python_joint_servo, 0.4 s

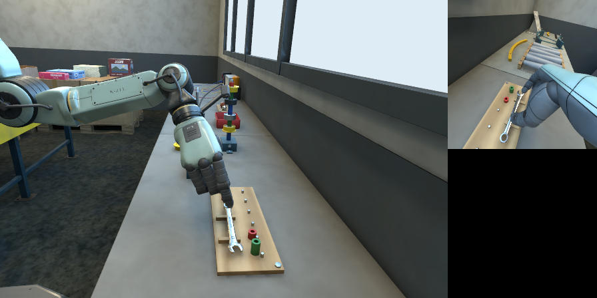R joints 6 24 81 -37 -82 95, 721 -183 109, 41 -3 -91, -8 -100 0, 39, tips 20 16 149, 20 96 150, 8 52 89, -13 48 80. Torso joints 678. Camera 621 -691 394, 16 92 -35, 99 -16 5
arm.servo_j([0.097, 0.424, 1.411, -0.642, -1.433, 1.659])
arm.gripper.move(0.039)
arm.move_thumb(0.020, 0.016, 0.149)
arm.move_index(0.020, 0.096, 0.150)
arm.move_middle(0.008, 0.052, 0.089)
arm.move_ring(-0.013, 0.048, 0.080)
torso.move(0.678)

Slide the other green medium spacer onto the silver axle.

arm.servo_j([0.175, 0.529, 1.122, -0.708, -1.298, 1.873])
arm.move_index(0.020, 0.095, 0.150)
arm.move_ring(-0.013, 0.049, 0.079)
